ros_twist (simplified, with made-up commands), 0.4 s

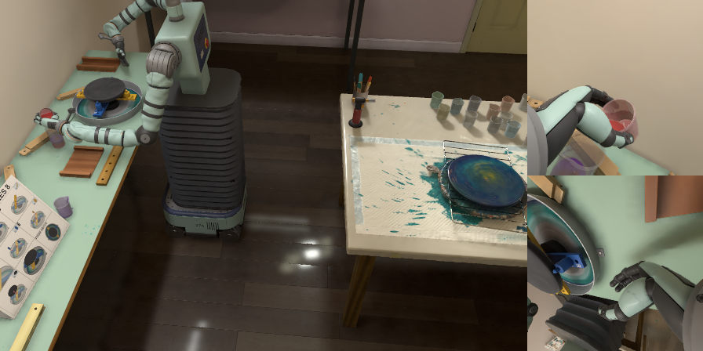R 402 -246 109, -57 82 4, -4 1 -100, 37, tips 12 14 105, 18 64 105, 3 64 105. L 573 283 151, 50 -85 -15, -86 -48 -15, 48, tips 12 -10 104, 18 -70 105, 4 -70 105. Base. Camera -501 1793 1376, 6 -70 -71, -100 -9 0

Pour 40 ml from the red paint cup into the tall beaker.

right_twist: {linear: {x: 0.000, y: 0.000, z: 0.000}, angular: {x: 0.00, y: 0.00, z: 0.00}}
right_gripper: {position: 0.037}
right_thumb: {thumb_x: 0.000, thumb_y: 0.000, thumb_z: 0.000}
right_index: {index_x: 0.000, index_y: 0.000, index_z: 0.000}
right_middle: {middle_x: 0.000, middle_y: 0.000, middle_z: 0.000}
left_twist: {linear: {x: 0.002, y: -0.004, z: 0.020}, angular: {x: 0.56, y: 0.40, z: -0.01}}
left_gripper: {position: 0.033}
left_thumb: {thumb_x: 0.000, thumb_y: 0.000, thumb_z: 0.000}
left_index: {index_x: 0.000, index_y: 0.000, index_z: 0.000}
left_middle: {middle_x: 0.000, middle_y: 0.000, middle_z: 0.000}
cmd_vel: {linear: {x: 0.000, y: 0.000}, angular: {z: 0.000}}
